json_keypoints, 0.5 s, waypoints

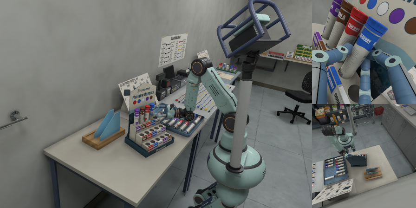R 486 70 188, 80 60 5, 60 -80 1, 18, tips 0 -30 148, 6 8 148, -8 8 147. Base. Camera -112 1261 853, 40 -82 -41, -87 -48 11
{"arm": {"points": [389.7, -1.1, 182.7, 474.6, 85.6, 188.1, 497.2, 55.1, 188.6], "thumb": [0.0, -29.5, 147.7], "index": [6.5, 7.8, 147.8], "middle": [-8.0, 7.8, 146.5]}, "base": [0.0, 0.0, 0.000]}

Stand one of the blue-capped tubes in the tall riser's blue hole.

{"arm": {"points": [389.9, -2.3, 183.4, 472.1, 88.1, 188.5, 500.2, 50.2, 189.1], "thumb": [0.0, -47.6, 146.1], "index": [7.5, 0.7, 145.5], "middle": [-3.7, -3.4, 145.5]}, "base": [0.0, -0.3, 0.000]}
